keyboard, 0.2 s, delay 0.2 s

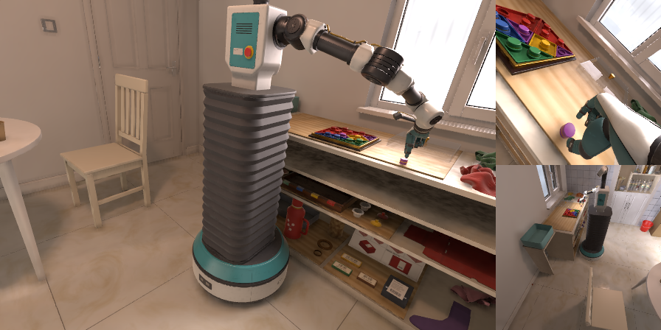R 731 353 1068, 1 100 2, 45 -2 89, 25, tips 15 19 125, 15 75 126, 7 44 74, -10 40 66, -22 39 60. Base. Camera 1215, 3 40 92, 100 -7 0

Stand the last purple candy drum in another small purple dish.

> f11
